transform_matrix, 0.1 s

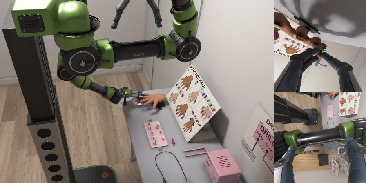R 277 -198 1628, 0 0 -100, 100 0 0, 126, tips 0 -75 146, 12 74 147, -12 74 147. L 439 332 858, 91 26 -31, -37 84 -39, 4, tips 0 12 146, 12 -9 147, -12 -10 147. Base. Camera 88 -982 2021, 19 74 -65, 98 -22 3
right matrix: 0.000 1.000 -0.003 0.277 1.000 0.000 -0.001 -0.198 -0.001 -0.003 -1.000 1.628; gripper: 0.126; thumb: 0.000 -0.075 0.146; index: 0.012 0.074 0.147; middle: -0.012 0.074 0.147
left matrix: -0.155 -0.375 0.914 0.439 -0.476 0.839 0.263 0.332 -0.866 -0.394 -0.309 0.858; gripper: 0.004; thumb: 0.000 0.012 0.146; index: 0.012 -0.009 0.147; middle: -0.012 -0.010 0.147
base: 0.000 0.000 0.000

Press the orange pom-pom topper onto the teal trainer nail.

left matrix: -0.156 -0.375 0.914 0.438 -0.476 0.839 0.263 0.332 -0.865 -0.394 -0.310 0.857; gripper: 0.000; thumb: 0.000 0.005 0.143; index: 0.012 -0.004 0.145; middle: -0.012 -0.004 0.144
